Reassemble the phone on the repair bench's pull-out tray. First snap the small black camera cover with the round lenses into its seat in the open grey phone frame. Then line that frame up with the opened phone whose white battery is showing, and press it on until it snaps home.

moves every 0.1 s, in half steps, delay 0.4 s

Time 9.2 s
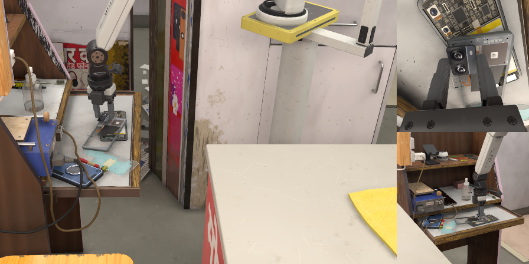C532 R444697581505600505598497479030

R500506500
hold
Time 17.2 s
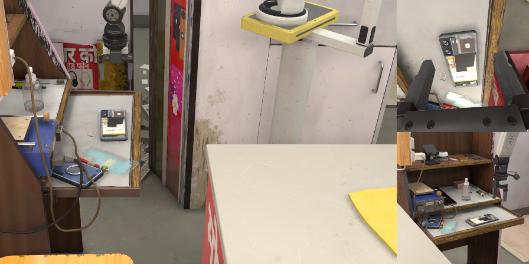C532 R450677603499600501599501515067

done
